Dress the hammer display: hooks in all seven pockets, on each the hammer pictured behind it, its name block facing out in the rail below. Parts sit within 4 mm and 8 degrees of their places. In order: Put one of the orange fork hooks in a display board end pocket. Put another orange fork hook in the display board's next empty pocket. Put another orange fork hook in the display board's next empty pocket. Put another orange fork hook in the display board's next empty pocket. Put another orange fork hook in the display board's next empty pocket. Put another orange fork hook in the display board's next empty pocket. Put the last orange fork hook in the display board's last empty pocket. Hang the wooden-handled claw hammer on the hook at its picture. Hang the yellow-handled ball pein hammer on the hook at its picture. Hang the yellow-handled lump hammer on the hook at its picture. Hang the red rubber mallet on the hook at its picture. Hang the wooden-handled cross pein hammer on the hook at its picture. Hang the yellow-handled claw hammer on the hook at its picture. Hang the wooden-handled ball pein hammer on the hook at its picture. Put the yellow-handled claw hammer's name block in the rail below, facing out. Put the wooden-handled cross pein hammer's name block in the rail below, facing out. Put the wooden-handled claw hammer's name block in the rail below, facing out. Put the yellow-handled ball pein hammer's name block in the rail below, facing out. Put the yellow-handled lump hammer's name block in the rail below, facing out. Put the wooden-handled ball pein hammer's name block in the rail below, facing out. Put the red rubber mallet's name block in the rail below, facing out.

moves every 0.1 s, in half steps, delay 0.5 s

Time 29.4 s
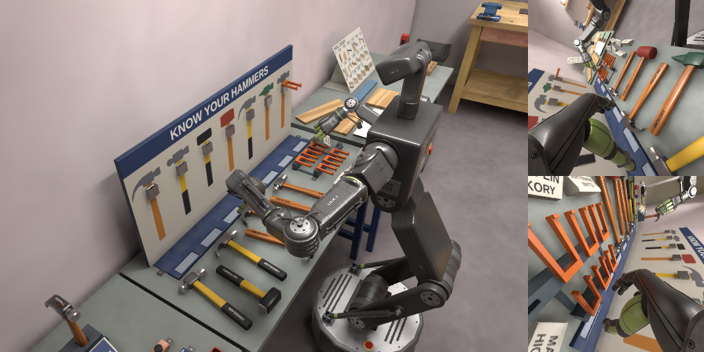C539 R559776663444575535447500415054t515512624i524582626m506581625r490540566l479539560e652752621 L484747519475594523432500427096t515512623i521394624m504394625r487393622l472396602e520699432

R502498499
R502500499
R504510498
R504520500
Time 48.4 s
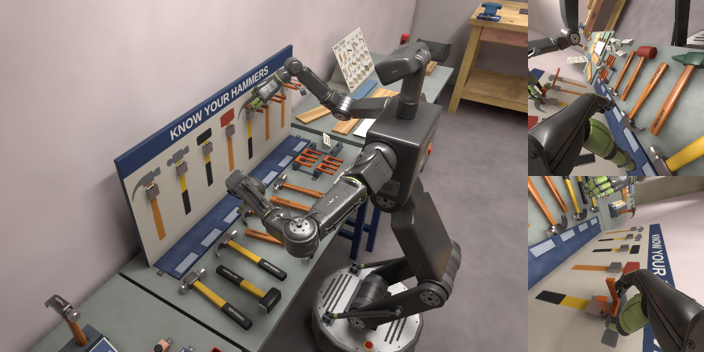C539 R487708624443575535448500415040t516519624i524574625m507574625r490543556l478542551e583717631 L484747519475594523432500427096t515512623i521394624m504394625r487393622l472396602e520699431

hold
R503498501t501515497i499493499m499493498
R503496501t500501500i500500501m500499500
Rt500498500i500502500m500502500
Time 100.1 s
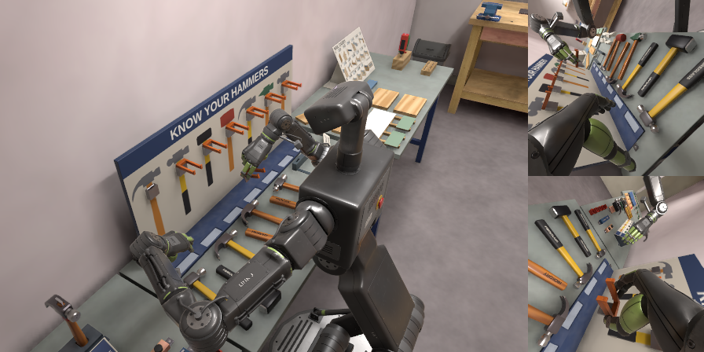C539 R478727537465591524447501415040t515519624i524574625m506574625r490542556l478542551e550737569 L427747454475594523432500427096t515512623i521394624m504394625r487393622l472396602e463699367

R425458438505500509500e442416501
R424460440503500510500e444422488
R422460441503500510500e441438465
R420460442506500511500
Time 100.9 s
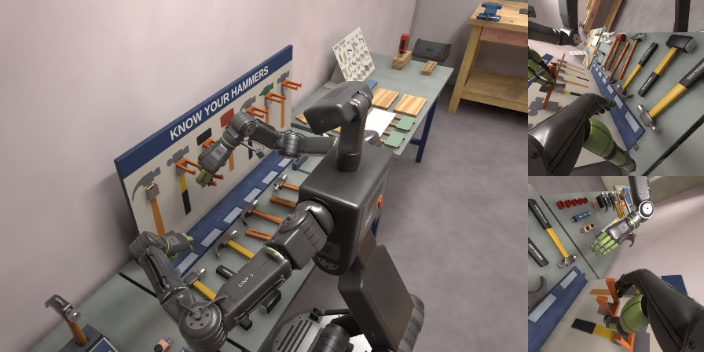C539 R443710509457586529446502416040t515519624i524574625m506574625r490542556l478542551e517712558 L427748454475594523432500427096t515512623i521394624m504394625r487393622l472396602e463699367

R420484494504500512500e483430475
R434496512502500508500e490454480
R452502520e495470487 Le498496501
R471504522e499486494
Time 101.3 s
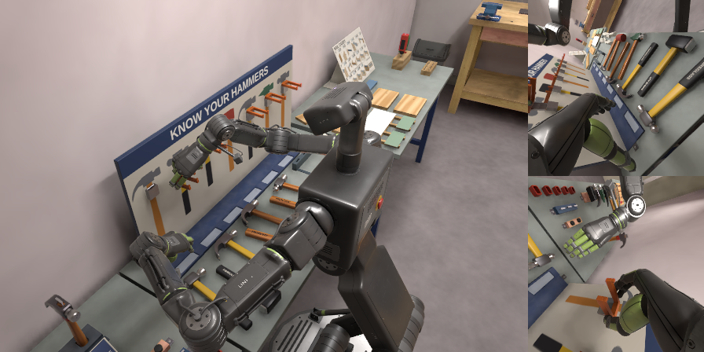C539 R425702497450580534446502416040t515519624i524574625m506574625r490542556l478542551e507697548 L427747454475594523432500427096t515512623i521394624m504394625r487393622l472396602e463699367

R491502514e498496496
Re499500498
hold
hold
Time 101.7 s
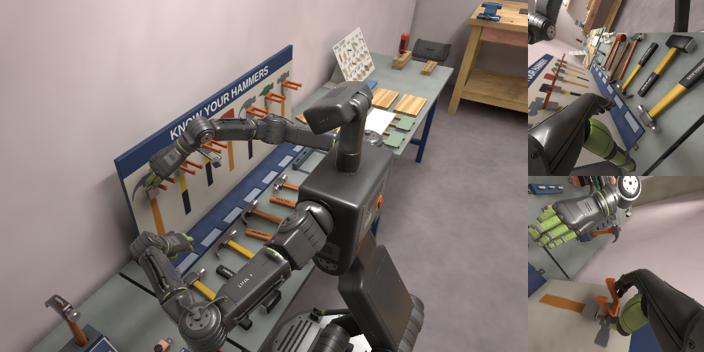C539 R410700498447577536446502416040t515519624i524574625m506574625r490542556l478542551e504685544 L427747454475594523432500427096t515512623i521394624m504394625r487393622l472396602e463699367

hold
hold
R505498502
hold
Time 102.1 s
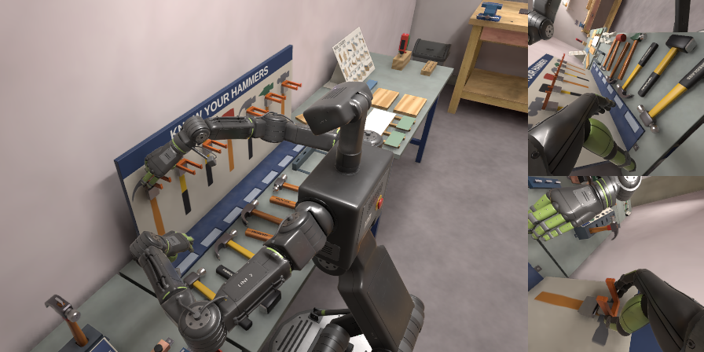C539 R408701499446577535446501416040t515519624i524574625m506574625r490542556l478542551e505685544 L427747454475594523432500427096t515512623i521394624m504394625r487393622l472396602e463698367

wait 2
R502506504500500504500e503504505
R501516506498500505500e506506512
R503524505e506506511
R505524502e503504505
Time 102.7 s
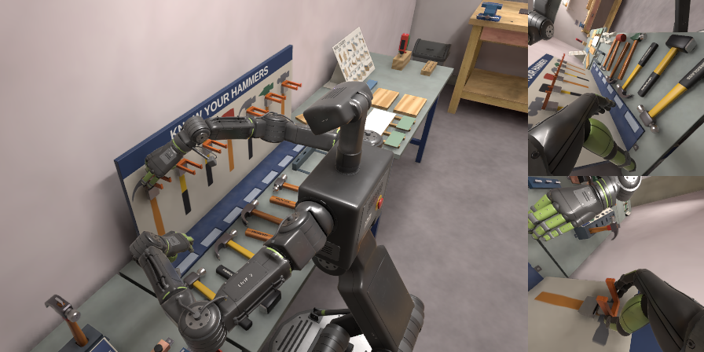C539 R408701499446577535446501416040t515519624i524574625m506574625r490542556l478542551e505685544 L427747454475594523432500427096t515512623i521394624m504394625r487393622l472396602e463698367

R504524500e502500504
R504524500e502504504
R504524500e502506504
R504524500500498500500e499504503
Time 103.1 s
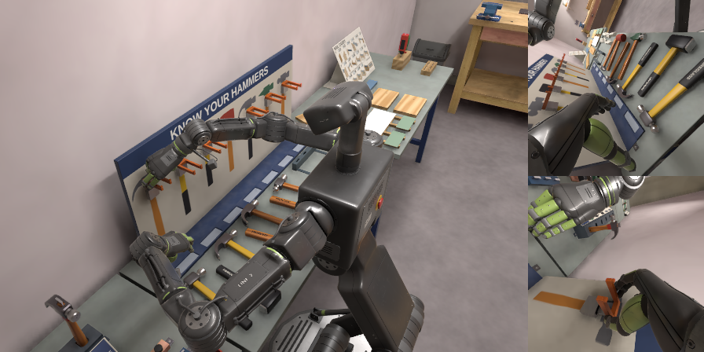C539 R408704500445576535446499416040t515519624i524574625m506574625r490542556l478542551e506686546 L427748454475594523432500427096t515512623i521394624m504394625r487393622l472396602e463698367

R504512500e500500500
Re499500498
R503500501
hold
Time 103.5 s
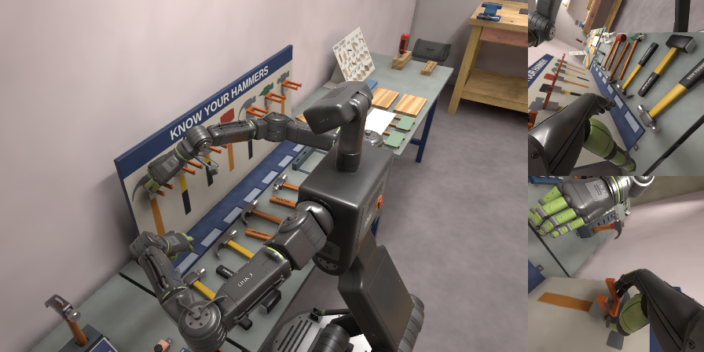C539 R408710500444576535446499416040t515519624i524574625m506574625r490542556l478542551e506687548 L427747454475594523432500427096t515512623i521394624m504394625r487393622l472396602e463698367

Rt503522495i498489498m500489497r500501500
Rt501508499i499496499m500496499
R503498501t500499500i500501500m500501500r500499500e502488499
Rt500497500i501503500m500503500r500499500e499480498
R504494500t500496500i501505500m500505500
R517482493t500494500i500507500m500507500r500499504l500498504e501472502
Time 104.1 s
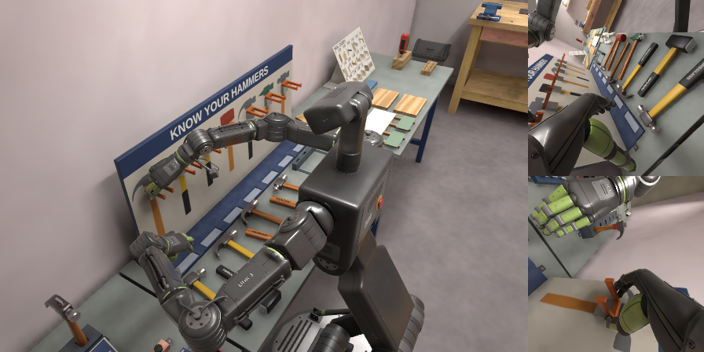C539 R408712500444576534447499415040t515519624i524574625m506574625r490542556l478542551e506687548 L427747454475594523432500427096t515512623i521394624m504394625r487393622l472396602e463698367

R530468484501500502500t500496500i500504500m500504500l500499503e505456506
R543458478502500504500t501499500r500499507l501498505e510458511
R552462471503500505500e509466509
R562476463504502503500r500500504l500500502e508478507
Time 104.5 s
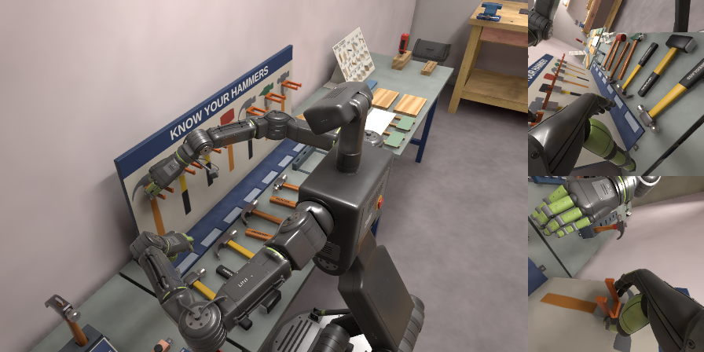C539 R408712500444576534447499415047t514515624i524577625m506577625r490542556l478542551e507684549 L427747454475594523432500427096t515512623i521394624m504394625r487393622l472396602e463698367

R570492457l500500502e505486504
R560500464500500496500r500500502
R544502477497500490500l501499503
R523502488l500500502
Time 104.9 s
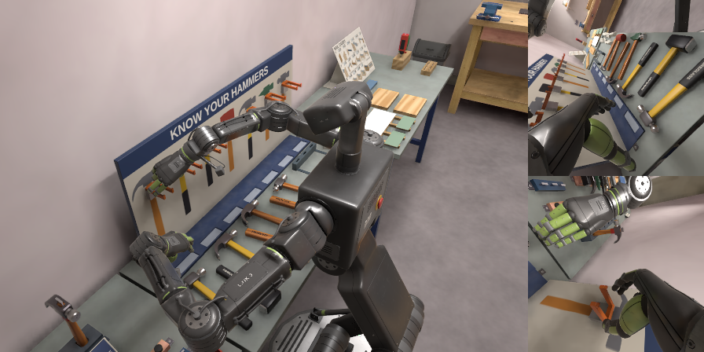C539 R416705495443574536447499415054t515512624i524581625m506581625r490540563l479539556e509675552 L427748454475594523432500427096t515512623i521394624m504394625r487393622l472396602e463699367

hold
hold
hold
Ri500501500m500499500
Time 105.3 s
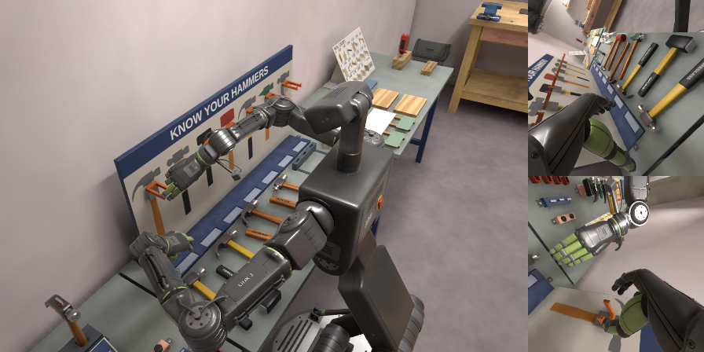C539 R428704488445575536446501416054t515512624i524581625m506581625r490540565l479539558e510673553 L427747454475594523432500427096t515512623i521394624m504394625r487393622l472396602e463698367

Rt500494501i498507501m499488495
Rt500486501i495516501m498471479
Rt500480499i494517499m499466460
Rt500482498i494515498m501477458
Ri496509498m501491476
Rm501497491
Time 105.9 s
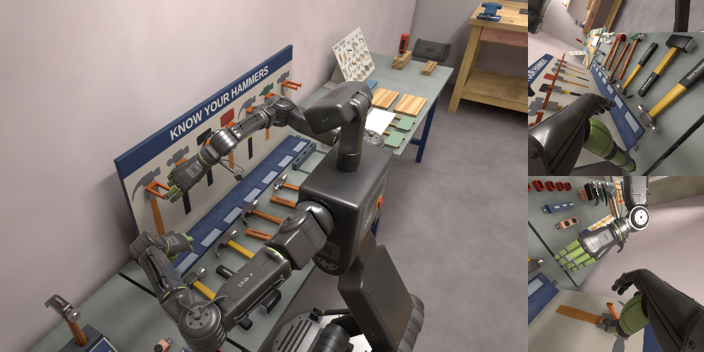C539 R429704487446576536446501416054t515512624i524582625m506580625r490540566l478539559e510673552 L427747454475594523432500427096t515512623i521394624m504394625r487393622l472396602e463698367

Rm501500495
Rm500501496
hold
hold
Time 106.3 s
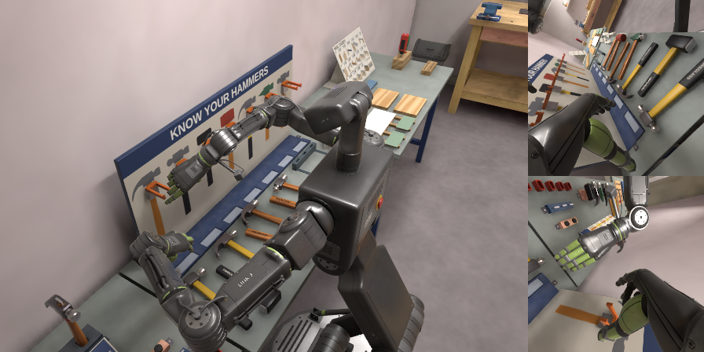C539 R428704487446576536446501416068t515490624i517602625m506544581r490540566l478539559e510673552 L427747454475594523432500427096t515512623i521394624m504394625r487393622l472396602e463698367

hold
hold
hold
hold
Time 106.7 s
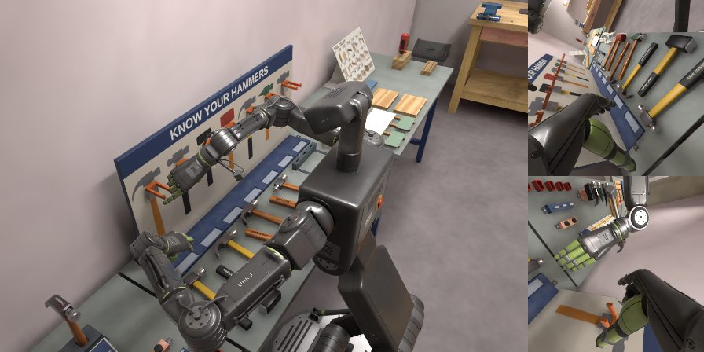C539 R428704487446576536446501416071t515488623i516603625m506544574r490540566l478539559e510673552 L427747454475594523432500427096t515512623i521394624m504394625r487393622l472396602e463698367

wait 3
R515510512495500494500t500515501i499489501
R528526524491500487500t500516502i499488501
R543542539488498481500t500514500i500488500
R552552548485498476500t500511500i500490500
R559558553482498473500t500512500i500489500
R562562554483498475500t500514500i500489500
R563562555485498476500t500511500i500489500e546542555
R563562557485498476500t500501500i500497500e554536551
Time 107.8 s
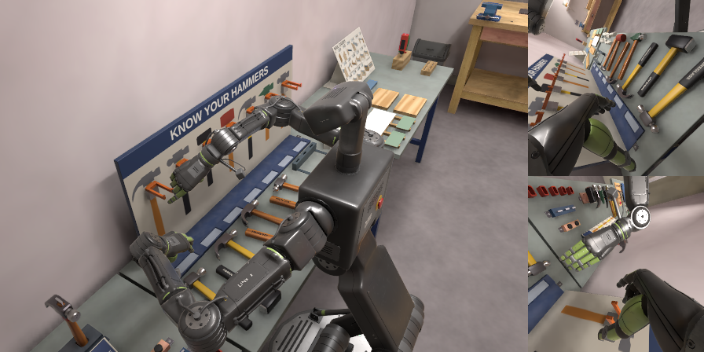C539 R432709490451581532446501416051t515502625i515592626m506544574r490540566l478539559e513677558 L427747454475594523432500427096t515512623i521394624m504394625r487393622l472396602e463698367

R562564558486500478500t500510498i501488498m500500498r500500498l501500498
R561562561487500480500t500502500i500496500m501500500r500500501l501500500
R560562563488498481500t500499500i500499500m500500501r500500501
R559562566489498483500t500507499i500491499m500500499r499500500l500500499
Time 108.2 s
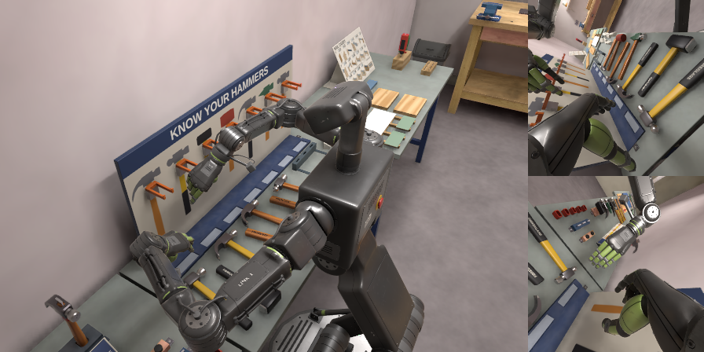C539 R445723501466592520448500415030t515516625i515579626m506544574r490540566l478539559e523687571 L427747454475594523432500427096t515512623i521394624m504394625r487393622l472396602e463698367

R557560567490498485500t500500501i499500500m500500501r499500500l500500501
R556560568491498487500t500500501l500500501
R552560570493498490500t500496501m500500501r500500501e563524521
R549560573495500491500t500499500i500502500
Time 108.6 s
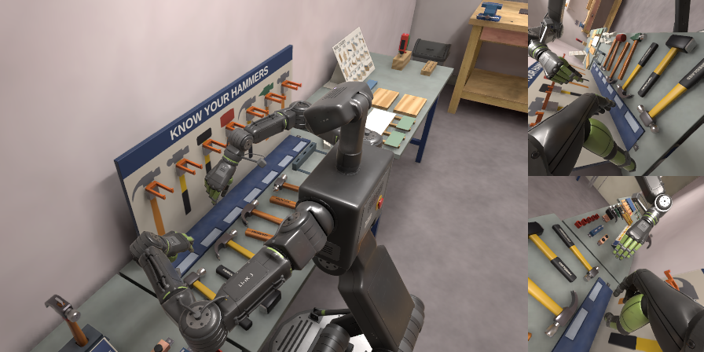C539 R459737514481598511449499414020t515523624i516571625m506543573r490540565l479539559e537696581 L427747454475594523432500427096t515512623i521394624m504394625r487393622l472396602e463699367

R548562574495500491500
R544562576495498494500
R540564576
R535566572499498498500
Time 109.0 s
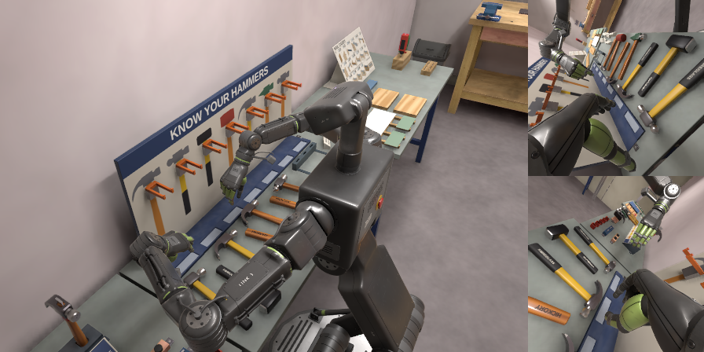C539 R471751528492600503450498413019t515522625i515570625m507543575r490540566l479539560e551703587 L427747454475594523432500427096t515512623i521394624m504394625r487393622l472396602e463699367

R526568554
R516570535e505522493
R506560515
R502542504
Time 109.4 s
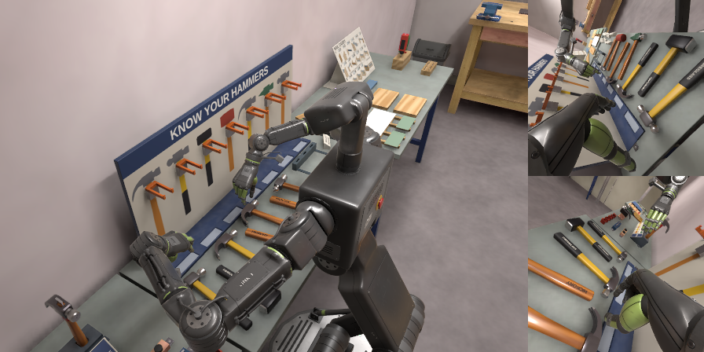C539 R481764544497600499450497413020t515522625i515571625m506543574r490540566l479539560e564708589 L427747454475594523432500427096t515512623i521394624m504394625r487393622l472396602e463699367

R502524499
R502506499
hold
hold
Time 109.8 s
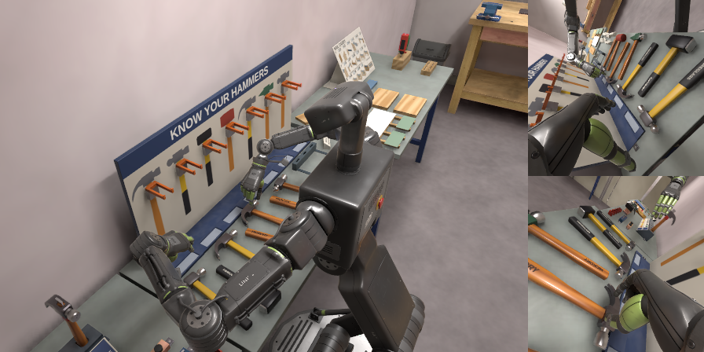C539 R485780555497600498451497413020t515522625i515571625m506543574r490540566l479539560e567713588 L427747454475594523432500427096t515512623i521394624m504394625r487393622l472396602e463698367

hold
hold
R500498500
hold
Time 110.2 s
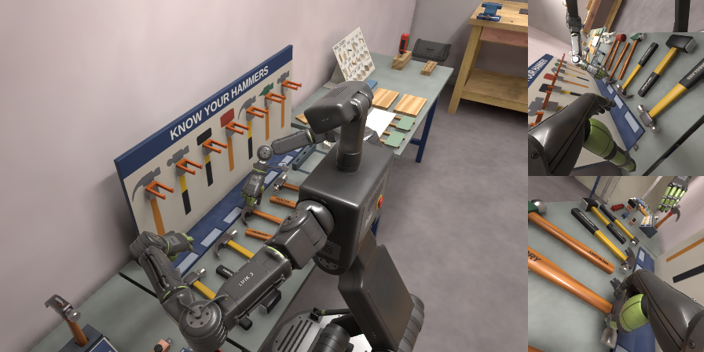C539 R485784555497600498451497413020t515522625i515571625m506543574r490540566l479539560e566715587 L427747454475594523432500427096t515512623i521394624m504394625r487393622l472396602e463698367

hold
R502496499
hold
R502500499
R502512499
R500522500498500501500
R500528500
R501528502
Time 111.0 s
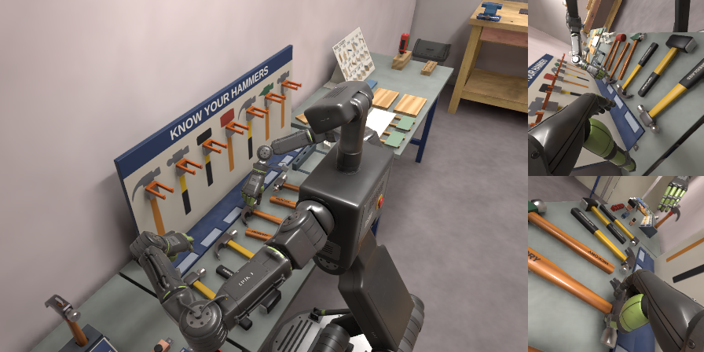C539 R485784555497600498451497413020t515522625i515571625m506543574r490540566l479539560e566715587 L427747454475594523432500427096t515512623i521394624m504394625r487393622l472396602e463698367

R502528499
R503524501
R503514501
hold
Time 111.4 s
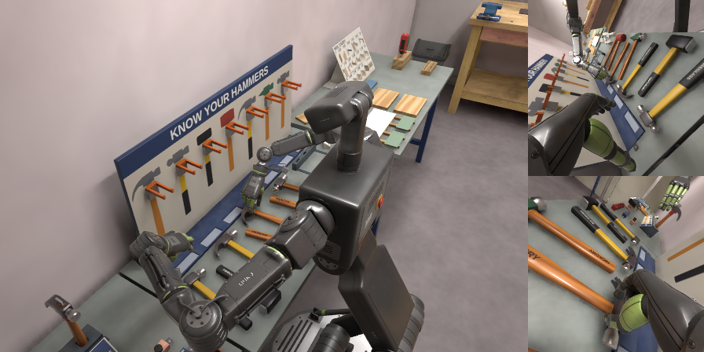C539 R485787555497600498451496413020t515522625i515571625m506543574r490540566l479539560e565717586 L427747454475594523432500427096t515512623i521394624m504394625r487393622l472396602e463698367

R502498499
hold
Rt500507499i500495500
Ri501489500
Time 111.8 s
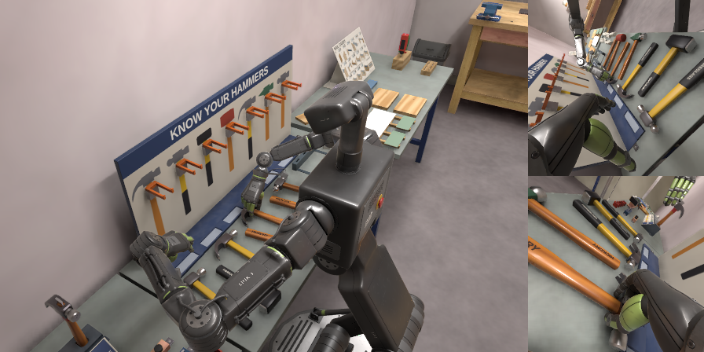C539 R485793555497600498451496413020t515522625i515571625m506543574r490540566l479539560e564720585 L427747454475594523432500427096t515512623i521394624m504394625r487393622l472396602e463698367

Rt500506500i500490500
Rt500503500i500495500
Rt500503499i500496498
Rt501512497i502488496m500500497r500500497l500500498
Rt502520493i503481492
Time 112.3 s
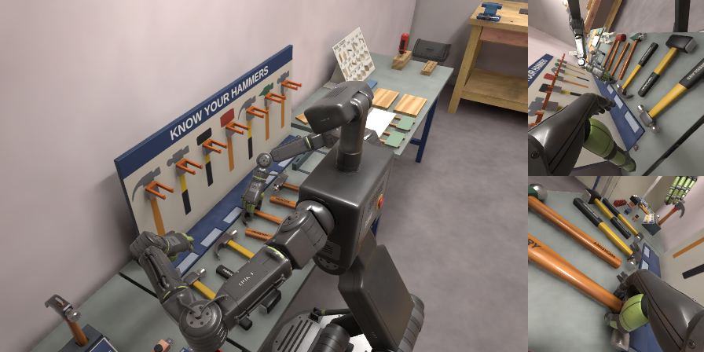C539 R485794555497600498451497413014t515527624i515567625m506543574r490540566l479539560e564720585 L427747454475594523432500427096t515512623i521394624m504394625r487393622l472396602e463698367

Rt502521493i504479492m500500497r500500497l501500497
Rt502522493i504479492m500500497r500500497
Rm500500497r500500497l501501497
Rm500500497r500500497
Rm500500497r500500497l500500498
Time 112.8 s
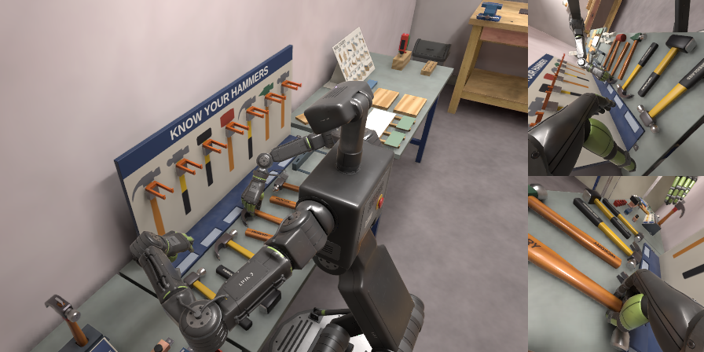C539 R485794555497600498451497413009t515529624i515563625m506544572r490540564l478539558e564720585 L427747454475594523432500427096t515512623i521394624m504394625r487393622l472396602e463698367

Rm500500497r500501497l500500498
hold
Rm500500497r500501498l500501498
hold
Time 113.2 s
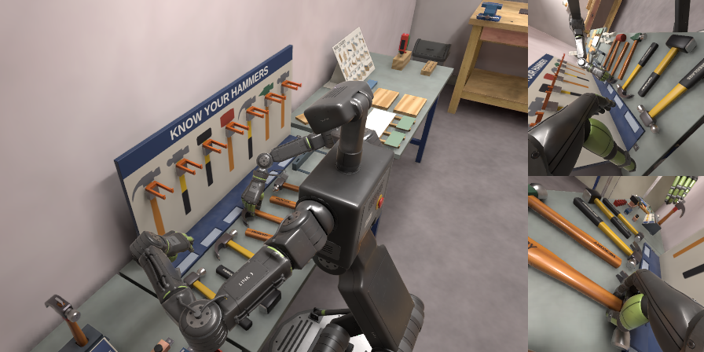C539 R485794555497600498451497413009t515529624i517562625m507544569r490540561l479540555e564720585 L427747454475594523432500427096t515512623i521394624m504394625r487393622l472396602e463698367

R502494499
Rm500501499r500501499l500501499
hold
hold
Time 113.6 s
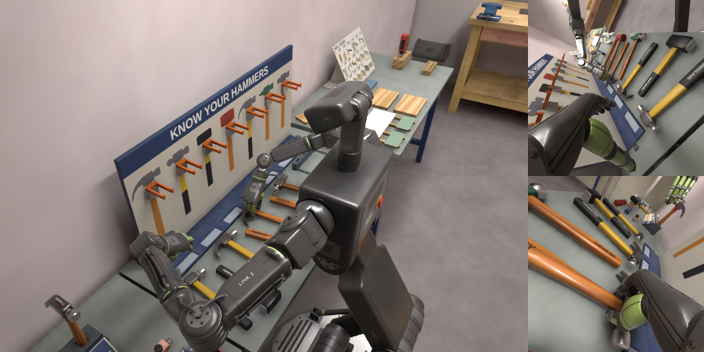C539 R485794555497600498451497413009t515529624i517562625m507544565r490541558l478540553e564720585 L427747454475594523432500427096t515512623i521394624m504394625r487393622l472396602e463698367

R502474499r500501499
R502450499
R500432500e504466516
R502424499e504462516
R500422500501500502500e507466514
R497422499503500505500e511468512
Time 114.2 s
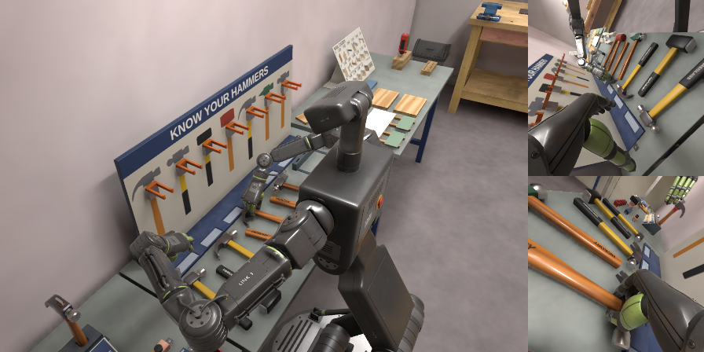C539 R485794555497600498451497413010t515529624i517563625m507545563r490542557l478542551e565719585 L427747454475594523432500427096t515512623i521394624m504394625r487393622l472396602e463698367

R491414496509500513500t504521493e515466512
R480404492515500524500e515462512
R471402483518502531500e510464511
R466404473519502533500e499468507
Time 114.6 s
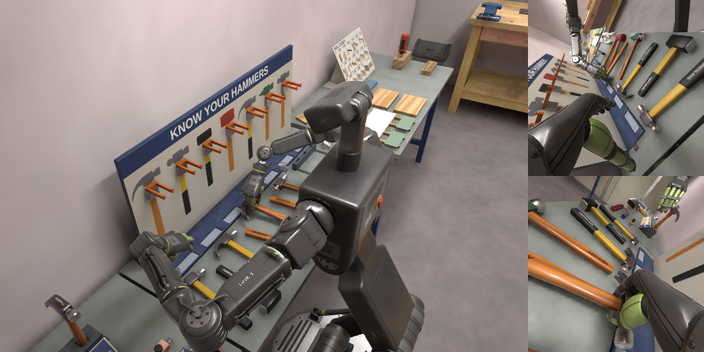C539 R485780554497600498451497413009t515530624i517563625m507545563r490543556l478542551e567712588 L427747454475594523432500427096t515512623i521394624m504394625r487393622l472396602e463698367

R462406461518500534500e486472503
R460412453518500534500e475478499
R461422446518500531500e465482498
R460424440519500533500
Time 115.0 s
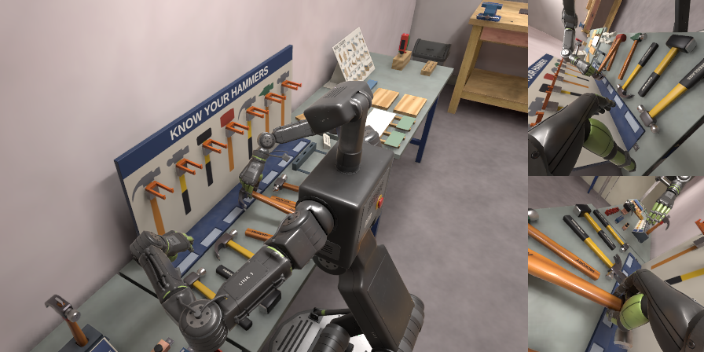C539 R481762554484598507451498413009t516529624i517563625m507545563r490543556l478542551e570705591 L427747454475594523432500427096t515512623i521394624m504394625r487393622l472396602e463699367

R461432434519502533500
R461436430519502533500
R462442427519500533500
R462446427519500533500
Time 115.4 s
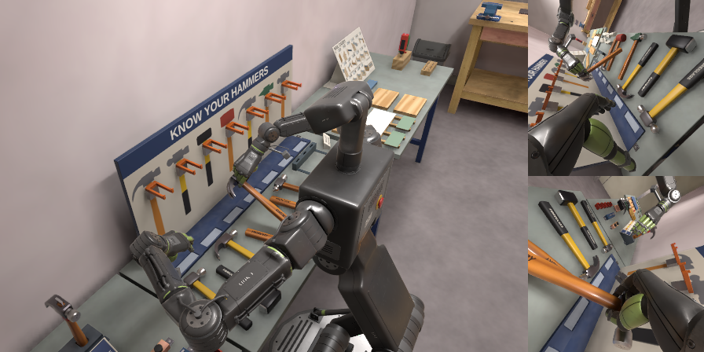C539 R471744546461590520451498413009t516530624i517563625m507545563r490543556l478542551e566700591 L427747454475594523432500427096t515512623i521394624m504394625r487393622l472396602e463698367

R464450426519502533500
R465452424519502533500
R464458422519500533500
R464460422520500535500
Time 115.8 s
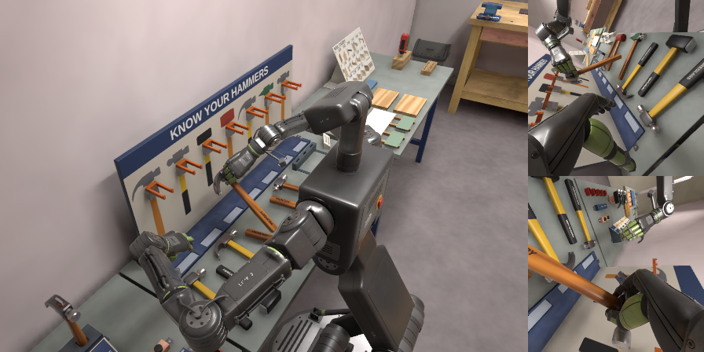C539 R461730532441574533451500413009t517530624i517563625m507545563r490543556l478542551e552700588 L427747454475594523432500427096t515512623i521394624m504394625r487393622l472396602e463698367

R464464422520502535500
R462466423518502534500e429510433
R460468424518500534500
R460470426520500535500
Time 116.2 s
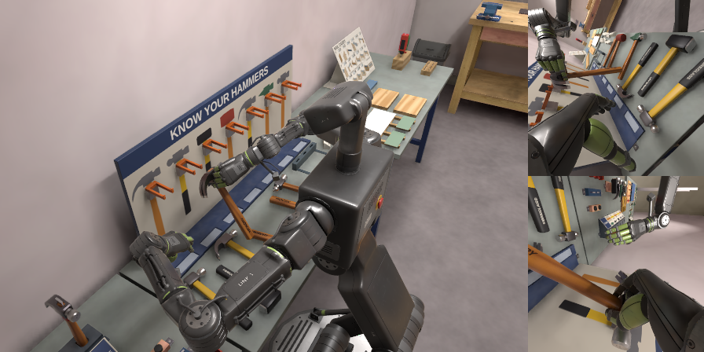C539 R451720516426552543450501413009t517530624i517563625m507545563r490543556l478542551e535704578 L427748454475594523432500427096t515512623i521394624m504394625r487393622l472396602e463698367

R460476435518500531500
R458480454516500526500
R457486482510500520500
R461490507506500511500
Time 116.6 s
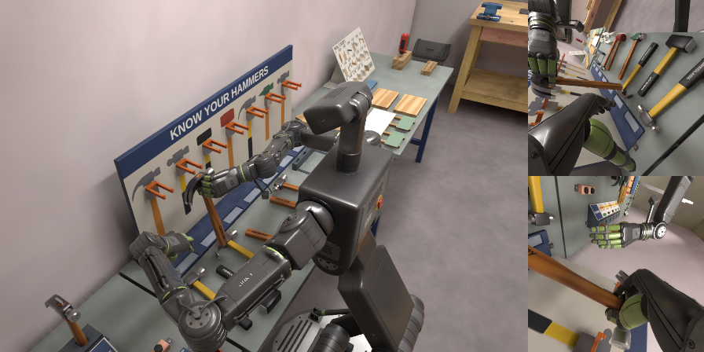C539 R442712499417527549449501414009t518530624i517563625m507545563r490543556l478542551e519707564 L427748454475594523432500427096t515512623i521394624m504394625r487393622l472396602e463699367

R473494517
R484492513
R495494507
Re498492501
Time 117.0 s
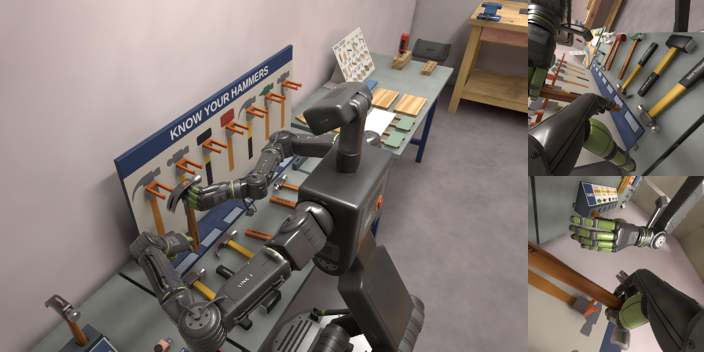C539 R432708486414503551449501414009t518530624i517563625m507545563r490543556l478542551e512709552 L427748454475594523432500427096t515512623i521394624m504394625r487393622l472396602e463699367

R503494501
Rt499520493
hold
hold
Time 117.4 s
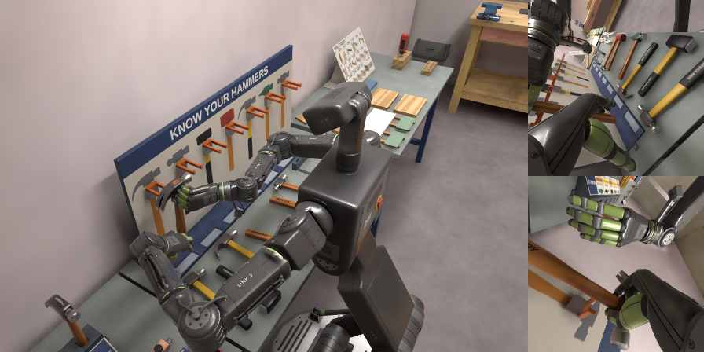C539 R426707489414500552448501414009t518530624i517563625m507545563r490543556l478542551e512709552 L427747454475594523432500427096t515512623i521394624m504394625r487393622l472396602e463699367

hold
hold
R507496501
hold
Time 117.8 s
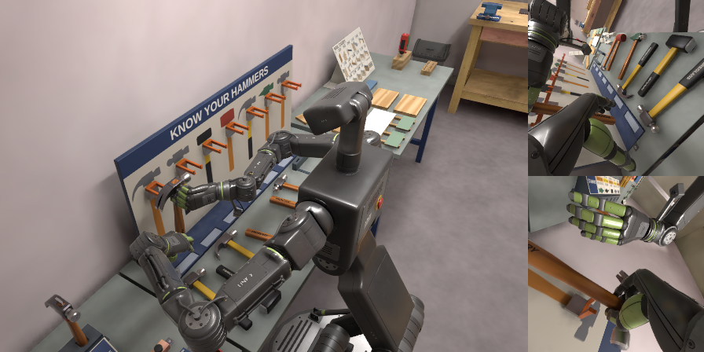C539 R425707489414500551449501414009t518530624i517563625m507545563r490543556l478542551e512708553 L427748454475594523432500427096t515512623i521394624m504394625r487393622l472396602e463698367

hold
hold
R497494506495500496500
R489494510492500488500
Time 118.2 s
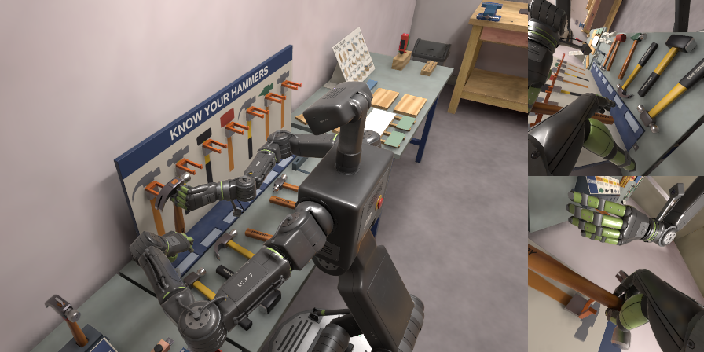C539 R425707489414500551449501414008t517530624i517563625m507545563r490543556l478542551e512708553 L427748454475594523432500427096t515512623i521394624m504394625r487393622l472396602e463699367

R481492516492500488500
R474492520491500491500
R470494525
R466494526
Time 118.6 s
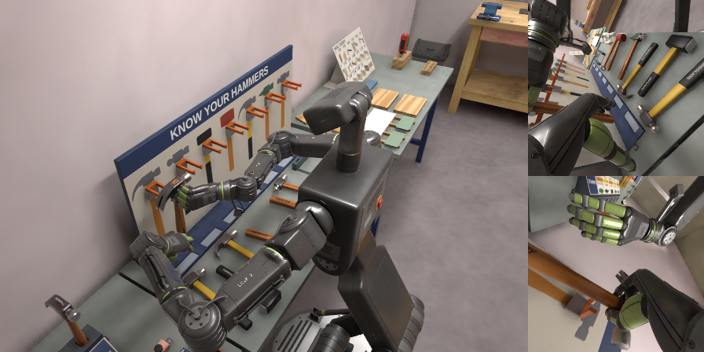C539 R426707489414500551449501414008t517530624i517563625m507545563r490543556l478542551e512708553 L427748454475594523432500427096t515512623i521394624m504394625r487393622l472396602e463699367

R465494527
R467496524
R479500516
R491506509500498500500
